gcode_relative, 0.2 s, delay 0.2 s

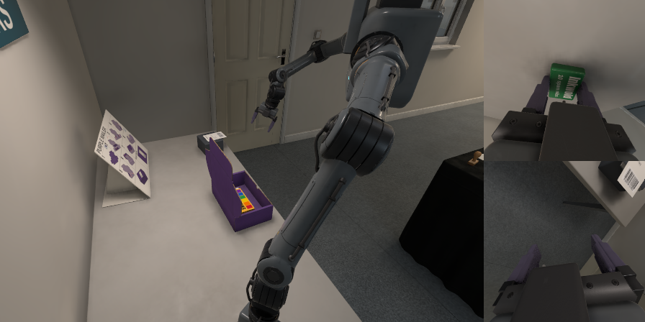R 459 -273 142, 34 -1 -94, 94 -3 34, 94. L 209 744 19, 8 30 -95, -96 28 1, 51. Base. Camera 158 1007 760, 25 -80 -55, -95 -31 2

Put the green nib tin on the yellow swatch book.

T2 G91 G1 X0.2 Y0.7 Z20.2 A0.0 B0.0 C0.5 S41.1
